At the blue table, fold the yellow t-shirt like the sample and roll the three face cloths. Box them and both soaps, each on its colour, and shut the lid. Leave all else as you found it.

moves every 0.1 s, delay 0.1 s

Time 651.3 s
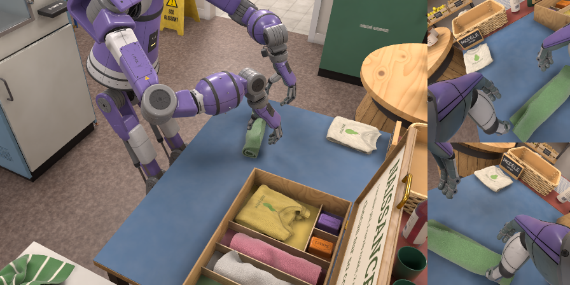C542 R537708500476596516593528476064t515507625i521586625m504587625r487588622e458656463 L553700540466594501415469542053t516485624i521418625m504415625r488414622e524655622

R495496515495499488500t500498500m500499500r500498500 L509476516498509491500t499502500i500499500m500502500r500502500
R495497514495500488500 L506477512498508492500i500498500
R494499514494500487500m500499500 L504477510498507492500i500501500m500501500r500501500
R494500513494500487500 L502478509497506492500i500501500
R494501513495500487500r500499500 L500480509497505492500t500499500i500501500m500501500r500501500
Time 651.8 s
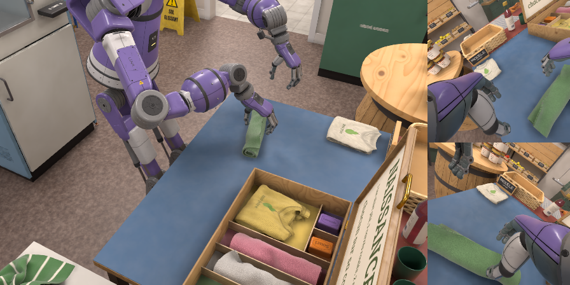C542 R534707507498600507597504475059t515510625i521584625m504585625r487585622e451661463 L557687548482598502418484556056t515488624i521417625m504417625r488417622e524648632

R495502513495500487500 L499481509497504493500t500495500i500502500m500501500
R495503512495500487500 L497482508498504493500t500499500i500501500m500501500r500502500
R495503512495500487500e489510507 L496482507498504493500m500501500r500501500
R495503512495500487500t500501500i500499500m500499500r500499500e489510507 L496482507497504493500t500501500i500501500m500501500r500501500
R495503511494500487500t500504500i500497500e489511508 L497483506497504494500
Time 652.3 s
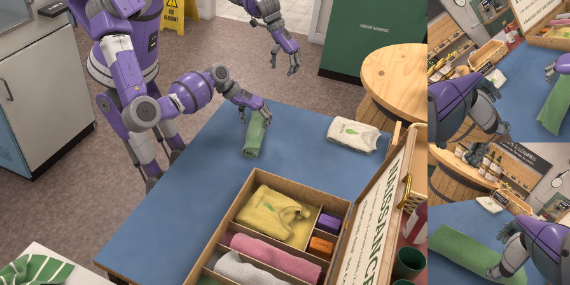C542 R532707513521598498595479475059t515510625i521584625m504584625r487584622e445667466 L557677552496600498422498563053t515487624i521419625m504419625r488419622e522643640

R494504509495501487500t500501500i500498500m500499500r500498500 L496484506497504494500
R495505507495501487500t500504500i500497500m500498500 L497484505497503495500
R495506507495500487500t500511499i500493500m500495500r500498500 L497484505498502496500
R496508506496500487500t500501500i500499500m500499500 L497486504498502497500
R496508505496501487500t500498500m500499500r500498500 L497486504498503497500
